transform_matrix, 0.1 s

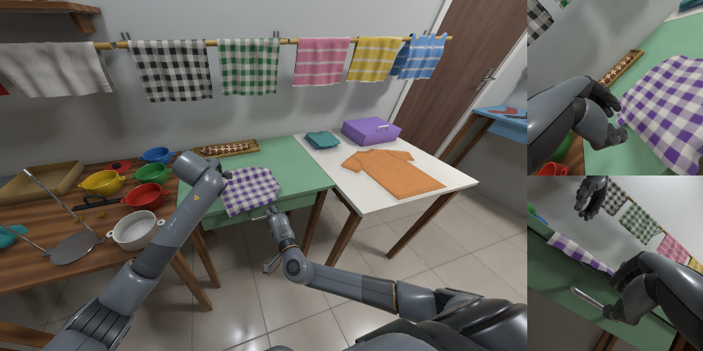R 532 -173 744, 81 0 -59, 59 -2 81, 33, tips 16 22 124, 26 72 125, 6 72 125, -13 40 67. L 657 -7 879, 21 -5 -98, -95 22 -21, 31, tips 17 -23 123, 26 -71 124, 6 -71 124, -13 -40 66. Base. Head -17 40. Camera 131 -25 1319, 73 -23 -64, -30 -95 0
right matrix: 0.013 0.590 0.807 0.532 1.000 -0.020 -0.002 -0.173 0.015 0.807 -0.590 0.744; gripper: 0.033; thumb: 0.016 0.022 0.124; index: 0.026 0.072 0.125; middle: 0.006 0.072 0.125; ring: -0.013 0.040 0.067
left matrix: -0.228 -0.952 0.205 0.657 -0.974 0.222 -0.052 -0.007 0.004 -0.212 -0.977 0.879; gripper: 0.031; thumb: 0.017 -0.023 0.123; index: 0.026 -0.071 0.124; middle: 0.006 -0.071 0.124; ring: -0.013 -0.040 0.066
base: 0.000 0.000 0.000
head: -0.302 0.699

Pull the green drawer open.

right matrix: 0.013 0.545 0.839 0.536 1.000 -0.021 -0.002 -0.172 0.017 0.838 -0.545 0.733; middle: 0.006 0.071 0.125
left matrix: -0.228 -0.952 0.205 0.657 -0.974 0.222 -0.053 -0.007 0.005 -0.212 -0.977 0.879; thumb: 0.017 -0.024 0.123; index: 0.025 -0.070 0.124; middle: 0.006 -0.070 0.124
